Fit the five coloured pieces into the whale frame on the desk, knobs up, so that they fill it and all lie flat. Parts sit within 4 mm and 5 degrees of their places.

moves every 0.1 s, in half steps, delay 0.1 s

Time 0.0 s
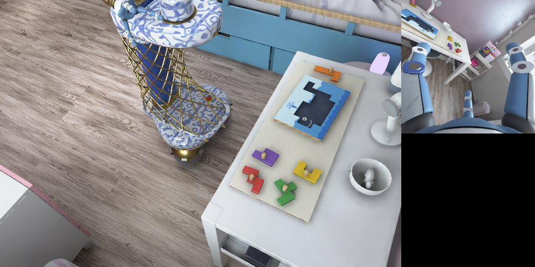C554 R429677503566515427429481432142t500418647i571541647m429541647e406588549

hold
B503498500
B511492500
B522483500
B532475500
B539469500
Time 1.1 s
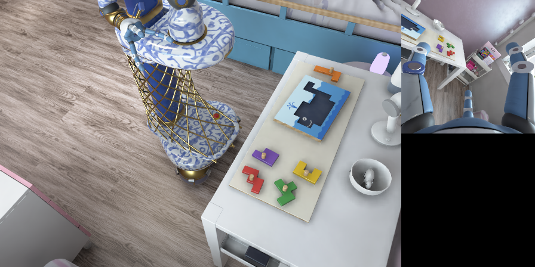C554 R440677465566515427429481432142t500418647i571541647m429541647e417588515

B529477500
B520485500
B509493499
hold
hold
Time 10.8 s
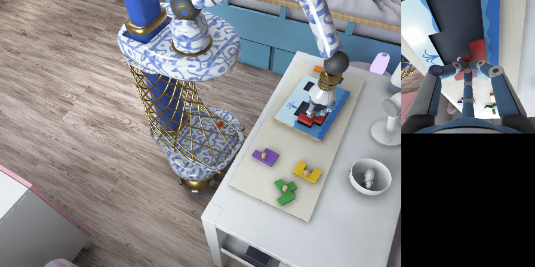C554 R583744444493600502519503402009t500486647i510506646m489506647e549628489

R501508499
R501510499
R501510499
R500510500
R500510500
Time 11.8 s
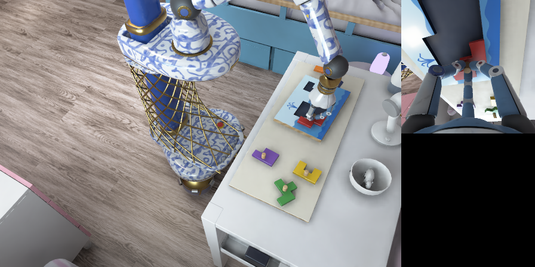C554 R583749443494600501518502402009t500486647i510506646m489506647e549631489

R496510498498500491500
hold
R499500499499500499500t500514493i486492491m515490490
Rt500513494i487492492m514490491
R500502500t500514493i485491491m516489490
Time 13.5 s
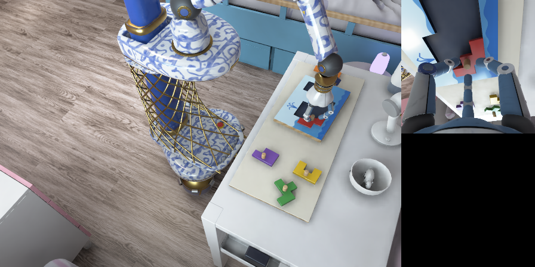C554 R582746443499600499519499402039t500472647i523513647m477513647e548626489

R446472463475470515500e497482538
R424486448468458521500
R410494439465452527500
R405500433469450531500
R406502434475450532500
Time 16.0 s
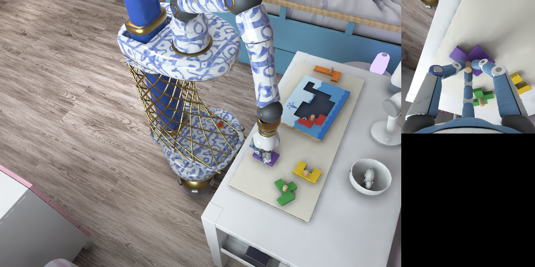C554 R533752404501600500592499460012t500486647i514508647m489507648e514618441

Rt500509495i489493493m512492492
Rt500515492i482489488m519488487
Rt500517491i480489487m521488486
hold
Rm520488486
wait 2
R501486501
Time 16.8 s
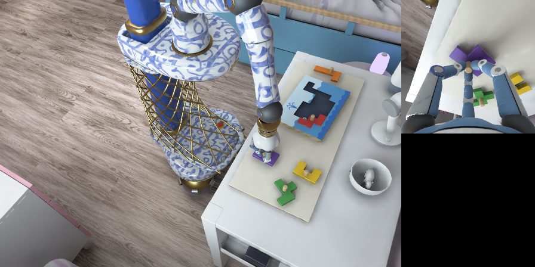C554 R533752404500600500592500460009t500488646i512507646m490506647e514619441

R503472503501504501500
R510454510504520504500
R520446522507540505500
R534450534504562504500e537474555
R544462541501576504500
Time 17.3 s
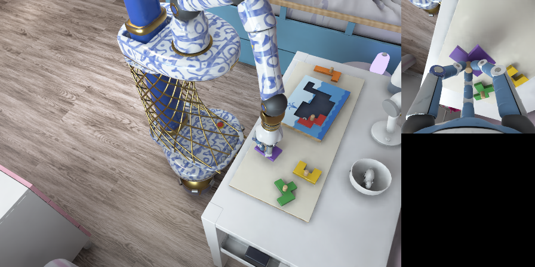C554 R535743407499600502584502446009t500488646i512507646m490506647e516613446

R548480546500582506500
R546492544498586504500
R548500546498588504500
R549500547498588504500
R546500547497586503500
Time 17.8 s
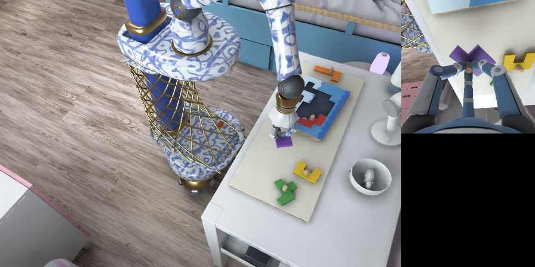C554 R547738419497600504522505403009t500488646i512507646m490506647e529611462

R546500547497586503500
R548500549497588503500
R548500546497588503500
R546500547498588504500
R546500547498588504500
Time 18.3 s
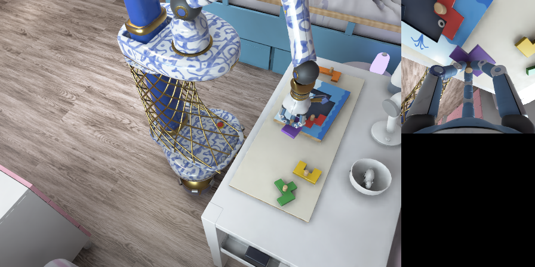C554 R560738432498600504444502417009t500488646i512507646m490506647e539614478

R548500546497588503500
R546500547497586503500
R546500547497588503500e524528565
R546500547498588504500
R544504544498582504500
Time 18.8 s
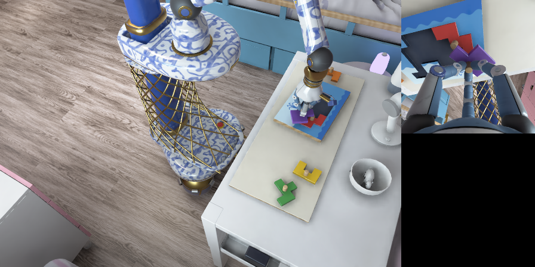C554 R573738444498600504401498485009t500488646i512507646m490506647e546620494

R537510537497570503500
R526520525499548501500
R514528512499526501500
R506526503500512500500
R501518501
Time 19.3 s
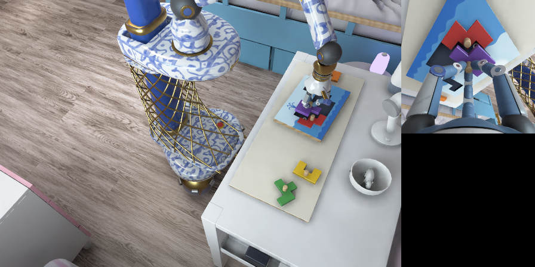C554 R581742453497600504408496539009t500488646i512507646m490506647e550628503

hold
hold
R500500500
hold
hold
R499500501499498501500
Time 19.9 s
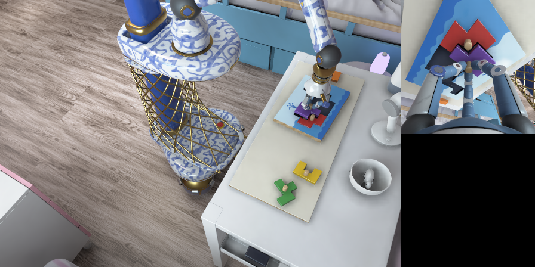C554 R581745453498600504409496540009t500488646i512507646m490506647e550630503

R497502503
R500504503i481488488m520487486
R501504501
R500506500
R500508500
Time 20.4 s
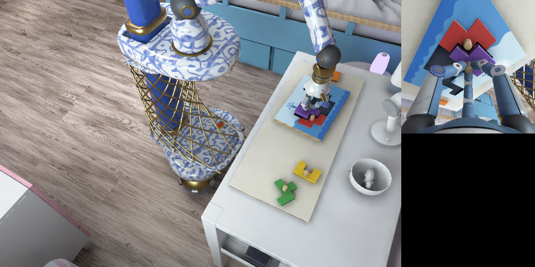C554 R581746453497600503408496540009t500488646i512507646m490506647e550630503

R500508500
R499506499
R499504499
R501502499
R501506499499498499500
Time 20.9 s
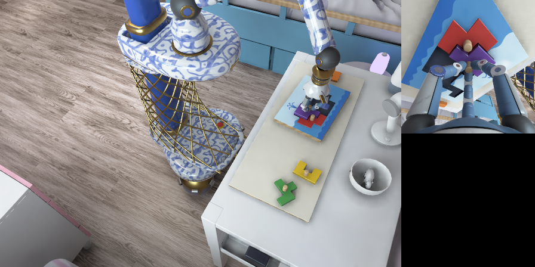C554 R581748453497600503408496540009t500488646i512507646m490506647e551632503

R500510500497498497500
R496510501497500497500
R496508501496500496500
R497506503
R499502501
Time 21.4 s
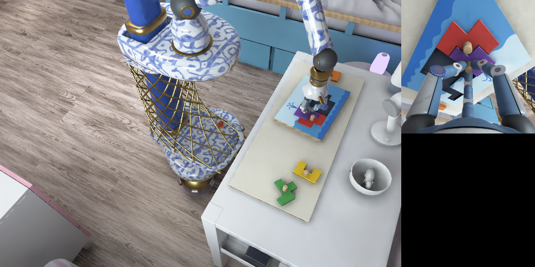C554 R581750453500600501408499539009t500488646i512507646m490506647e551632503

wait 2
R500502500t500508496i490494495m510493494
Rt500501500i499500500m501500500
Rt500499500i501500500m499500500
Rt500499500i501501500m499501500
Rt500498499i501501499m499501499
Rt500497499i502501499m498501499
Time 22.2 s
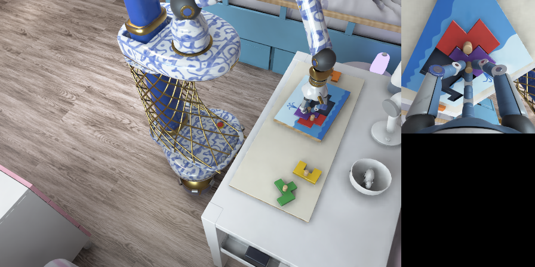C554 R581750453500600501408500539013t500486647i514508647m489507647e551632503

R500490500t500491500i508504500m491505500
R499476499t500487500i512507500m487507500
R499464496499500501500i509505500
R499458490494500503500t500494500i505503500
R494462467483496505500
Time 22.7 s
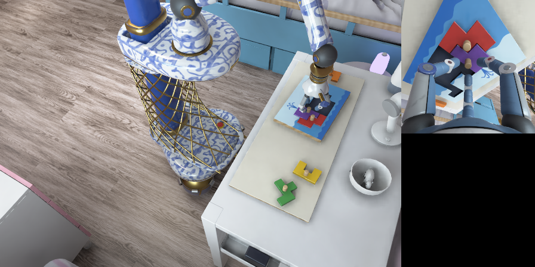C554 R580745453500600500408500539039t500473646i525514646m477514646e550629504

R488470443473490509500
R483484420466488513500m499500500e510534529
R481496406460486515500e516554523
R480502399457484518500
R478502397460484518500
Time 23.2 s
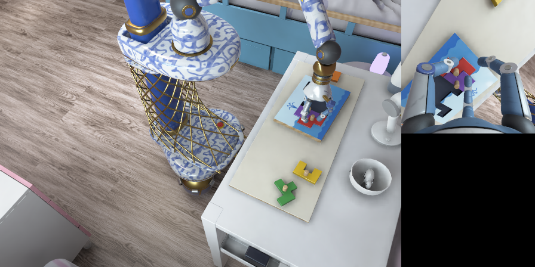C554 R577739432491595471404500529042t500471646i525514646m475515647e551633510

R478502397465484516500
R477502396474486513500
R477504393487486512500
R477504393495486510500
R478506400500488506500
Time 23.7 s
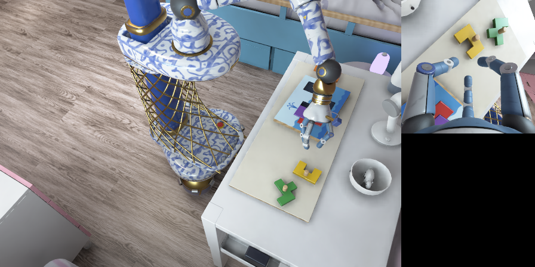C554 R571740403485585449402492517042t500471646i525514646m475515647e554646503

R481504414501488504500
R487502441501492504500
R493502469500496503500
R498500489
hold
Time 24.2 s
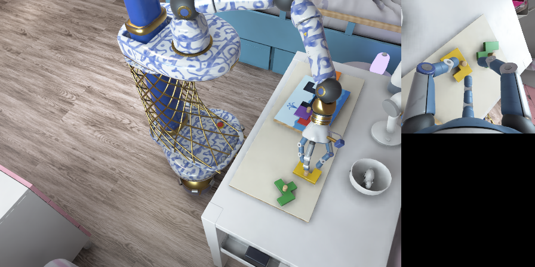C554 R568741387485584449401488510042t500471646i525514646m475515647e553649486

hold
hold
R497506497519500494500t500502500i498499500m502499500
R495512491539500489500t500505500i497498500m504498500
R493522487549498485500i497498500
R496530490550498484500t500505500i497498500m504498500
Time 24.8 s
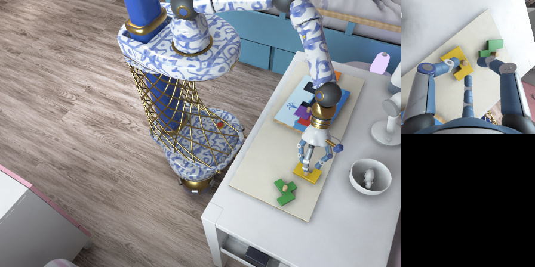C554 R567742386488591460401490508038t500473646i524514646m476514647e550645477

R496534490549498482500t500505500i497498500m504497500
R496532490543500485500t500505500i497498500m504497500
R496524493529500490500t500505500i496498500m504497500
R497516497516500494500t500505500m505498500
Rt500505500i496498500m505498500
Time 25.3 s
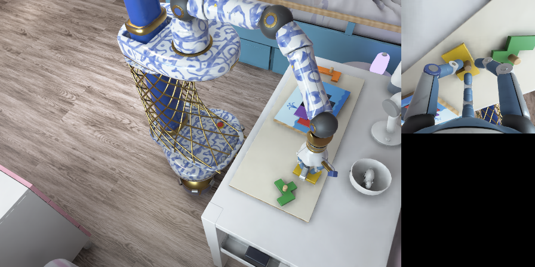C554 R567751385500600498400500505025t500481646i519511646m482510647e538649452

R500502500t500505500i496498500m505498500
Rt500505500m505497500
Rt500505500i496498500m505497500
Rt500499500m500499500
Rt500501499i500501500m502498499
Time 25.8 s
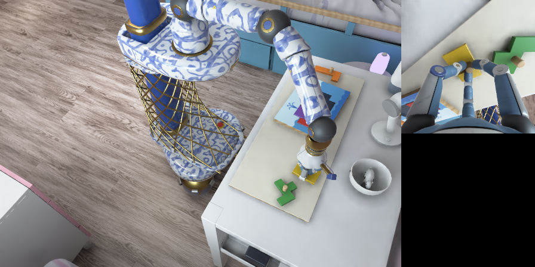C554 R567752385501600500400501505013t500488647i515508646m488507647e537650450

Rt500507496i493496496m509494494
Rt500513494i487493493m516491491
Ri486492492m516492491
hold
R499498501m514492492
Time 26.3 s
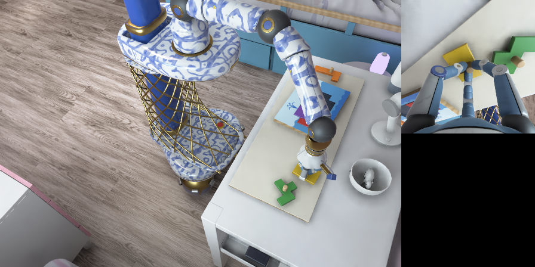C554 R567752385501600500400501505009t500490646i514508646m490506646e537650450

R499486501500498500500
R503472506500496500500
R512456525501484499500
R522446548503468497500
R537450575503452497500i485491492m515492491e521438555
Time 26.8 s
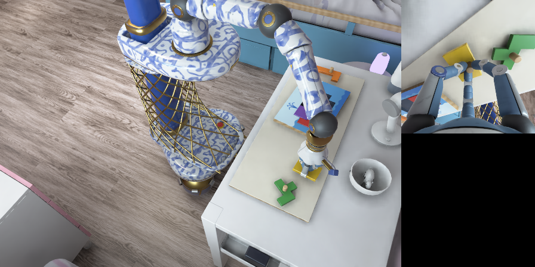C554 R568746388502600501400502500009t500490646i514508646m490506646e538645452

R546462597501438499500e526442569
R551478605500432500500t500513493i484490490m517491489
R551492608500430500500t500514492i482489488m519490487
R551498608499430499500t500515492i481489488m520489487
R552500610500430497500
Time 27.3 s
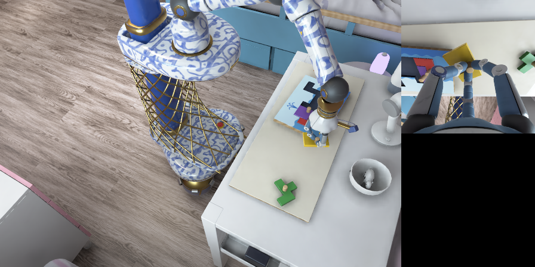C554 R579738413502600502416503446009t500490646i514507646m490506646e543630469

R551500608500430500500
R550500607500430500500
R551502608499432499500
R548508602500434497500
R539520584501446499500
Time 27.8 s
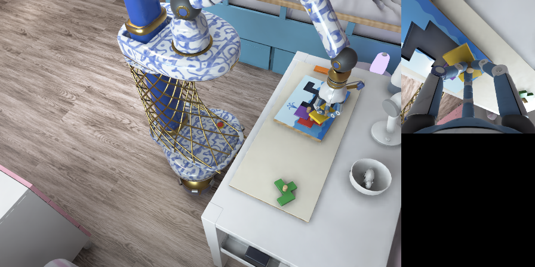C554 R593738443502600502468503405008t500490646i513507646m490506646e546624484

R529528561500462500500
R516524532499480499500t500512494i483490490m517492490
R507518513501492499500t500510495i486492492m514494492
hold
hold
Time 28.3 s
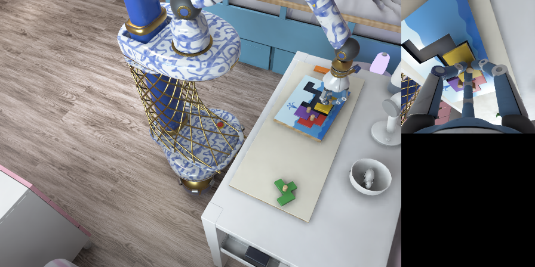C554 R599744457502600502499503400009t500490646i514507646m490506646e548627489

hold
R499500499
hold
hold
R500500500499502499500
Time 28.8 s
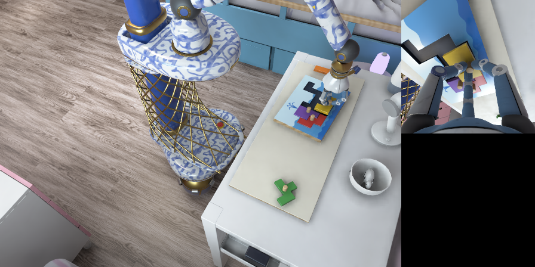C554 R599745457502600503499503400009t500490646i514508646m490506646e548627489

R500502500499504499500
R500504500500504500500
R497506500
R499506499
R500508500
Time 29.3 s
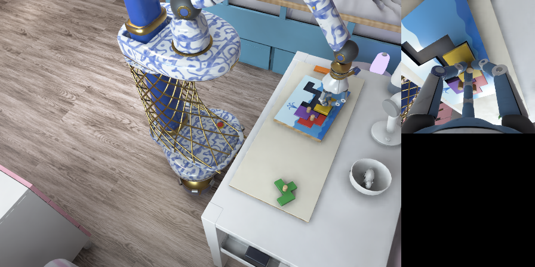C554 R599746457503600503496503400009t500490646i514508646m490506646e548627489

R500508500
R500506500
R499504499
R499504499
R499506499499500501500
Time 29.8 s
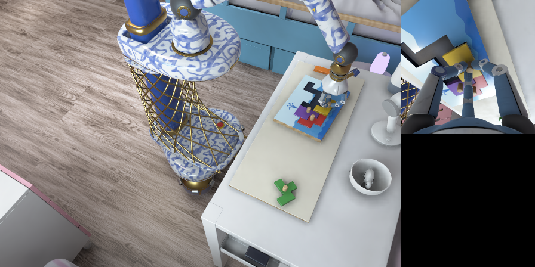C554 R599748457503600503496503400009t500490646i514508646m490506646e549629488

R500510500
R500512500497500503500i484491491m515494492
R501510499497500503500i485491491m514494493
Rm515494492
R500502500t501512493i482490489m517492490
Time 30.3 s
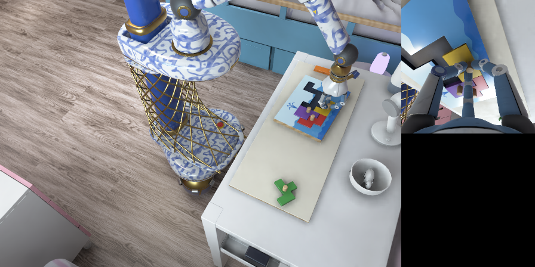C554 R600750457501600501496501400009t500490646i514507646m490506646e550631489

Rt501514492i481489487m519491488
Rt501515492i480488487m520491488
Rt500511495i484491491m515493492
Rt500504498i494497497m505498497
R500504500t500499500i501500500m499500500
Rt500499500i501501500m499501500
Rt500498500i501501500m499501500
Rt500498500i501501500m498502500
R500496500t500493500i505503500m494504500
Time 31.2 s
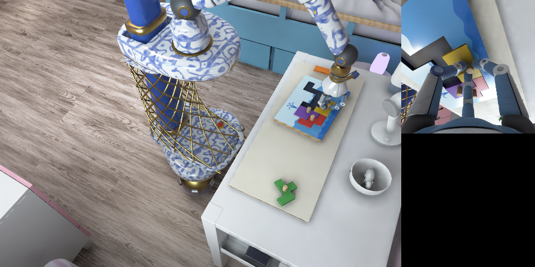C554 R599751457501600501496501400013t500488647i516508646m488507647e550632490

R500488500t500487500i510506500m490506500
R500478500t500486500i511507500m488506500
R497466497499500501500i507504500
R493458490494500503500i502501500
R480462470484500509500t500498500i499500500
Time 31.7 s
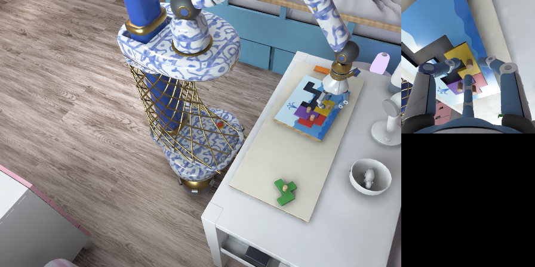C554 R599746457501600500496500400040t500473647i526515646m477513646e549629490

R465472445474500513500e503498538
R453484426467500517500
R444494413461500520500
R440498406458500520500
R440500406460500518500
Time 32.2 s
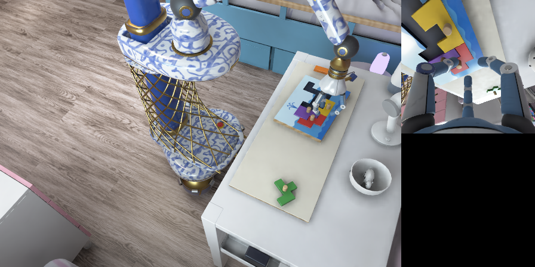C554 R589740440489596476498476403042t500471647i525515646m475514647e550629498

R439502404465498516500
R437502403474498513500
R437502403484500509500
R437500403
R437500403499498501500
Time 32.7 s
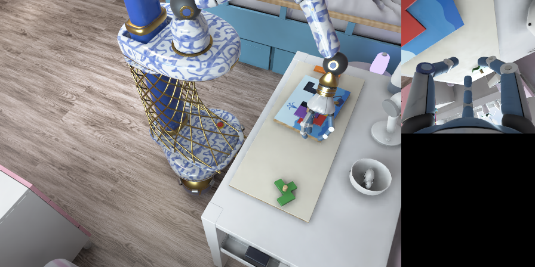C554 R573740413478585452503451413042t500471647i525515646m475514647e552637497

R436500401
R437502400
R440502403
R441502410
R449504422500498500500
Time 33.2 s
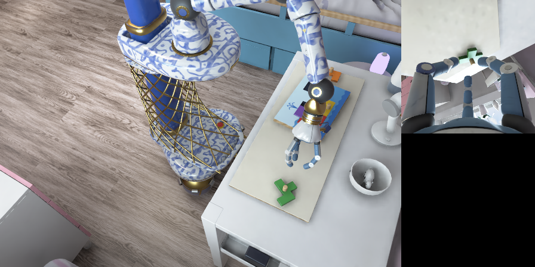C554 R556740386478584451504451413042t500471647i525515646m475514647e548637476

R467504446
R481502471
hold
R499498499
hold
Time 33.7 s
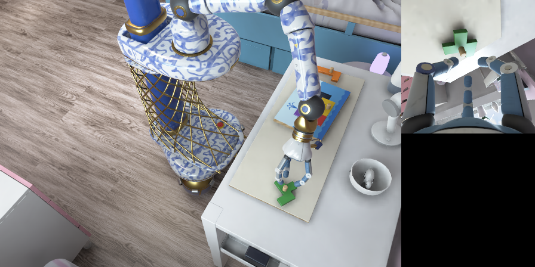C554 R548741373478584451505451413042t500471647i525515646m475514647e544638465

hold
R497506497517500492500t500503500i499499500m502499500
R495514491537500484500t500505500i497498500m504498500
R492522486546498479500t500505500m504498500
R495530488548498478500t500505500i497498500m504498500
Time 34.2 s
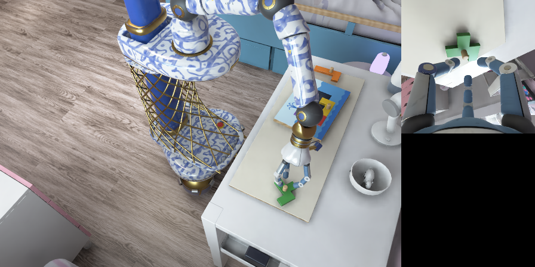C554 R548743373484593467502467406037t500475647i524514646m477513647e538635456

R496532490546500476500t500505500i497498500m504498500
R495532488542500478500t500505500i497498500m504498500
R498524491527498485500t500505500i497498500m504498500
R499516496512498492500t500505500i497498500m504497500
R500508500504500496500t500505500i497498500m504497500
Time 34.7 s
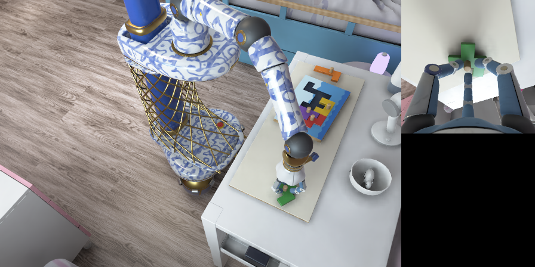C554 R548751371499600499500499400024t500482647i519511646m482510647e520644435

Rt500505500i497498500m504497500
Rt500505500i496498500m505498500
Rt500505500m505498500
Rt500499500i496498501m501500500
Rt500498500
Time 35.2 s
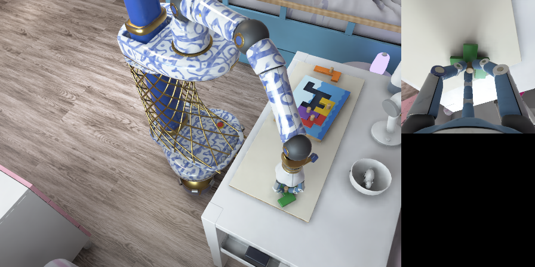C554 R548752371501600500500500400013t500489647i515509646m488507647e519645433

Rt500505498i496498498m506496497
Rt500512495i490494493m514492493
Rt500513493i487493491m517491490
Rt500511494m515491491
R500496500
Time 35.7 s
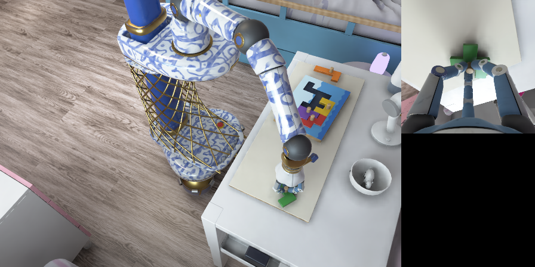C554 R548752371501600500500500400009t500491646i513507646m489507647e519645433

R500486500t500510495
R503474506500502503500i487493493
R512458527503508506500
R525446550504518507500
R538450579503528506500t500511494i486493492m516491490
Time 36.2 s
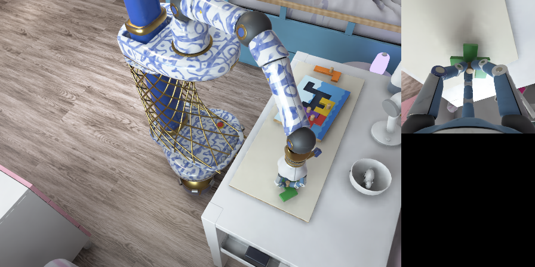C554 R549745375498600501496501400009t500490646i513507646m489507647e521640436

R547462601501534504500t500513493i484492491m518489488
R552478612500538503500t500514493i483491490m520488487
R552492612499538501500t500515492i482490489m521488486
R554498614499538501500e545470581
R554500614500538503500e543478585
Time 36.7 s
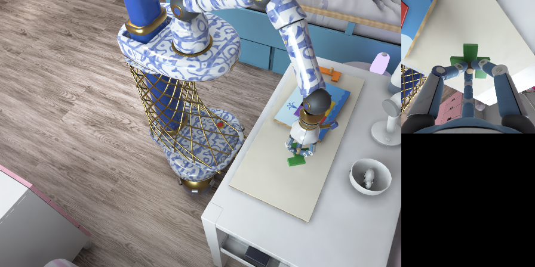C554 R562738403496600502463500407009t500491646i513507646m489507646e532624454

R554500614501538501500
R552500612500538500500
R552500612499538501500
R552500612499538501500
R554500614499540501500
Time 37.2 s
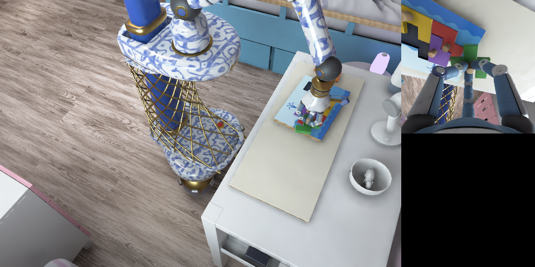C554 R576738435496600502432499426008t500491646i513507646m489507646e541619477

R551500611499538501500i481491489
R550504607500536500500
R542510592500532500500
R529520563500522500500
R516528535500512500500
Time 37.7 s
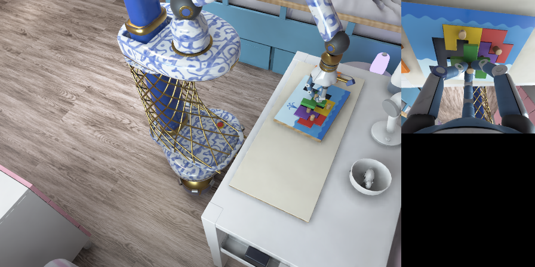C554 R588740463496600502412498452008t500491646i513508646m489507646e546620498

R505526512t501510495i487495494m516491491
R503518503
R500508500t501510495
Rt501510495m516491490
hold
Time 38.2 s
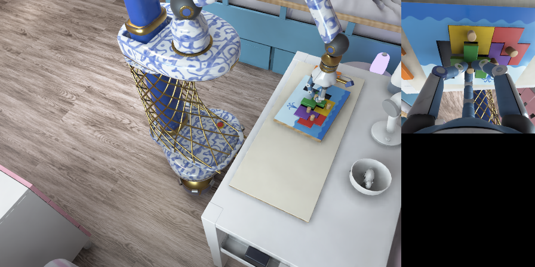C554 R589745465496600502411498455009t500491646i513508646m489507647e548625500

hold
R500500500501500501500
hold
R501502499501500501500
hold
R500506500
